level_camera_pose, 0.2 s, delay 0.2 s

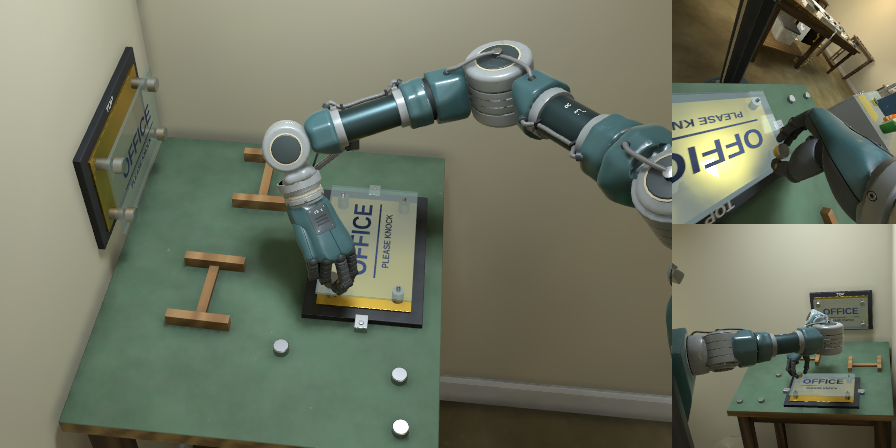R 6 1009 834, -1 100 -1, 55 0 -83, 26, tips 15 26 125, 23 67 126, 7 68 125, -10 40 65, -22 39 59. Base. Camera 1919, 1 73 68, 100 -1 0
R502752458499600499555500417026t500500500i500500500m500500500r500500500l500500500 B500500500

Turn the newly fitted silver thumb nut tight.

R502752459500600500599500490026i501501500m500499500l501500500
